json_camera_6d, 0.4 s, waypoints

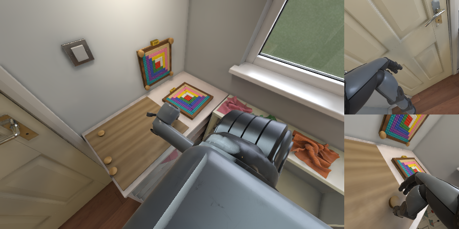R -5 35 726, 0 64 77, 24 -75 62, 43, tips 17 17 123, 26 76 125, 6 77 125, -13 40 67. L -643 375 216, 0 63 78, 77 50 -40, 96, tips 17 13 122, 29 -106 123, 6 -107 125, -18 -107 121. Base. Head -50 51. Camera 640, 0 -63 -78
{"right": {"position": [-0.005, 0.035, 0.726], "rotation": [-0.971, -0.182, 0.155, 0.239, -0.748, 0.619], "gripper": 0.043, "thumb": [0.017, 0.017, 0.123], "index": [0.026, 0.076, 0.125], "middle": [0.006, 0.077, 0.125], "ring": [-0.013, 0.040, 0.067]}, "left": {"position": [-0.643, 0.375, 0.216], "rotation": [0.639, -0.597, 0.485, 0.769, 0.496, -0.404], "gripper": 0.096, "thumb": [0.017, 0.013, 0.122], "index": [0.029, -0.106, 0.123], "middle": [0.006, -0.107, 0.125], "ring": [-0.018, -0.107, 0.121]}, "base": [0.000, 0.000, 0.000], "head": [-0.878, 0.888]}

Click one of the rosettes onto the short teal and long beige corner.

{"right": {"position": [-0.007, 0.051, 0.745], "rotation": [-0.971, -0.182, 0.155, 0.239, -0.748, 0.619], "gripper": 0.043, "thumb": [0.017, 0.017, 0.123], "index": [0.026, 0.076, 0.125], "middle": [0.006, 0.077, 0.125], "ring": [-0.013, 0.040, 0.067]}, "left": {"position": [-0.643, 0.375, 0.216], "rotation": [0.639, -0.597, 0.485, 0.769, 0.496, -0.404], "gripper": 0.096, "thumb": [0.017, 0.013, 0.122], "index": [0.029, -0.106, 0.124], "middle": [0.006, -0.107, 0.125], "ring": [-0.018, -0.107, 0.121]}, "base": [0.000, 0.000, 0.000], "head": [-0.876, 0.888]}
